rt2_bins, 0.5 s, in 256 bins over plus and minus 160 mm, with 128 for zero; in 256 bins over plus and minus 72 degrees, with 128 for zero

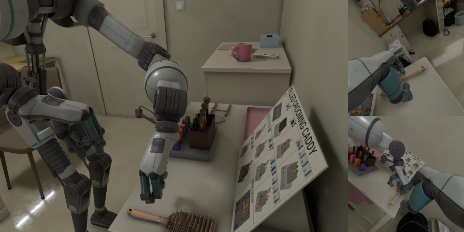R 491 -402 213, 22 5 -98, 95 20 22, 13, tips 21 34 153, 23 82 155, 9 55 93. L 634 -348 58, 0 -1 -100, -6 100 -1, 19, tips 24 -31 133, 26 -86 135, 8 -54 93. Base. Camera 864 -794 528, -31 84 -44, 95 31 -7

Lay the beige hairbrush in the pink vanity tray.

0 128 128 128 128 128 128 226 128 128 128 128 128 128 128 128 128 141 97 117 130 128 120 214 128 128 128 128 128 128 128 128 128 128 128 128
